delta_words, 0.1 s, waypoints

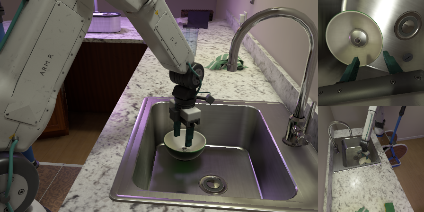R 79 503 793, -2 100 0, 47 0 -88, 59. Camera 610, 0 44 90, 100 0 0

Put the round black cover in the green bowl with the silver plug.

R left 8 up 5 near 36 tipnear 1 cw 9 tipleft 1
